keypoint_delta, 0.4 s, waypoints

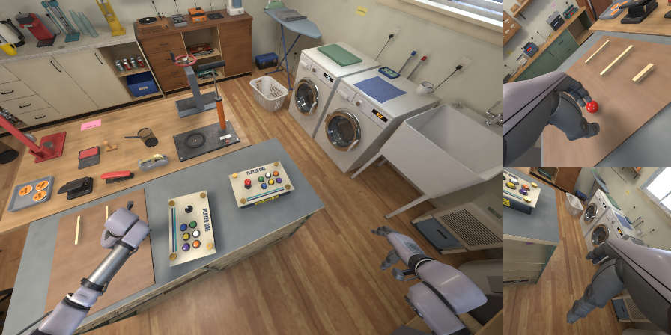R 459 661 81, 0 100 0, 20 0 98, 96, tips 15 -12 123, 26 105 124, 5 106 125, -16 106 122, -40 102 103. L -543 770 145, 0 100 1, 97 0 25, 42, tips 15 -18 124, 23 -75 126, 5 -75 125, -11 -40 66, -27 -38 59. Base. Head 11 57. Camera 855, 0 84 54, 100 0 0

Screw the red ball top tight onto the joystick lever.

R500500499501501501501500501 L464519481502499505496499495t500500500i500500500m500500500r500499499l500500500 B500500500 E499500
